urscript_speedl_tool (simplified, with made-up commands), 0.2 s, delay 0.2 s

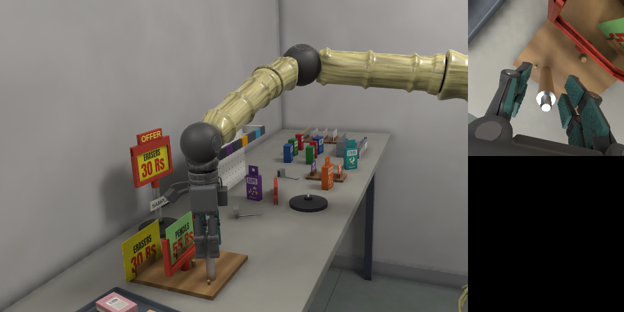R -82 440 882, 0 100 0, 2 0 100, 50. Base. Camera 539, -1 26 96, 100 6 0

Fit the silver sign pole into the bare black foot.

speedl(in_tool([0.001, 0.001, 0.002, 0.00, 0.00, 0.00]), a=5)
rq_move(231)
set_base([0.000, 0.000, 0.00])
